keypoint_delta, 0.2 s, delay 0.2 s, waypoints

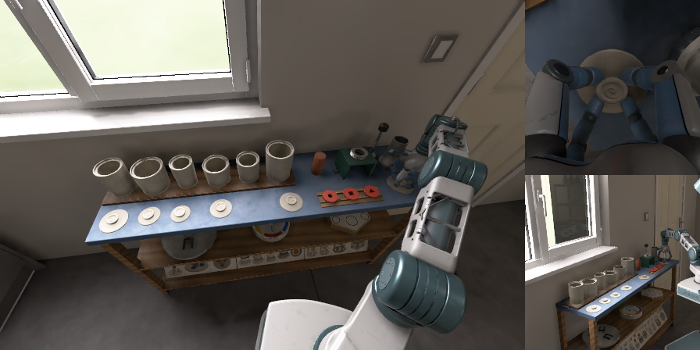R 576 661 575, 0 100 0, 84 0 54, 40, tips 0 -29 157, 29 0 158, 0 30 158, -30 0 158. Base. Camera 1443, 0 74 68, 100 0 0

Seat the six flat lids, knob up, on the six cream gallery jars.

R500497501515500509484500489t500511496i483500493m500483493r517500493 B500500500
